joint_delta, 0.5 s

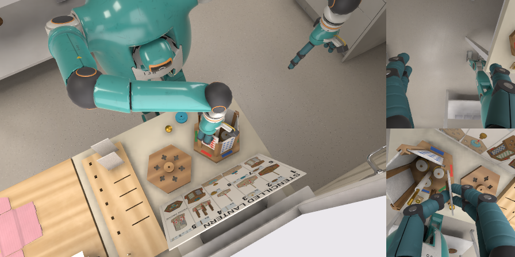R joints 123 30 -96 76 -62 83 -52, 478 19 1052, 1 -7 -100, 46 -88 6, 0, tips 0 -8 145, 12 7 147, -12 8 146. L joints 92 96 -65 97 -73 101 -65, 416 433 1107, 0 0 -100, 0 -100 0, 126, tips 0 75 145, 12 -74 147, -12 -74 147. Torso joints 476. Base. Camera 733 -149 1885, -33 15 -93, 47 88 -3

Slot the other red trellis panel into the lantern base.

R460488482522465452521501t500509496i500494498m500493497 B500500500
